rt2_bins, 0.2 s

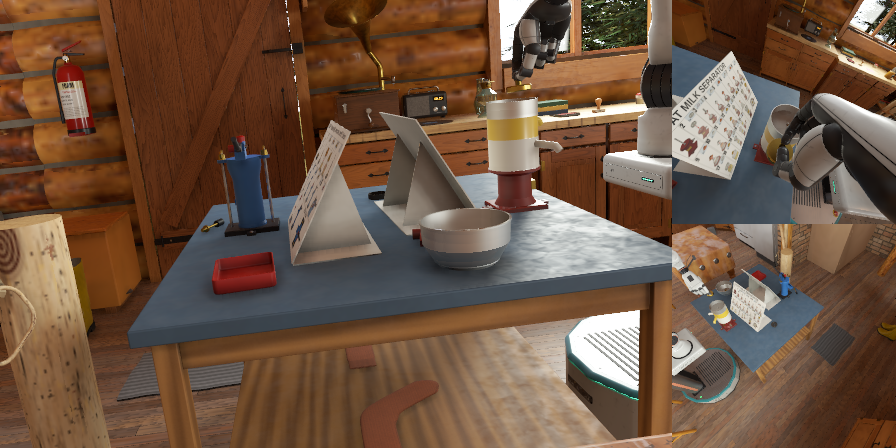R 505 115 1049, 25 -2 -97, -19 -98 -3, 0, tips 25 52 155, 26 80 157, 9 64 89, -14 61 80, -31 59 73. Base. Camera 1053 1455 1097, -7 -97 -23, -99 10 -11

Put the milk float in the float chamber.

0 119 91 133 129 127 120 254 128 128 128 128 128 128 128 128 128 128 128 128 128 128 128 128 128 128
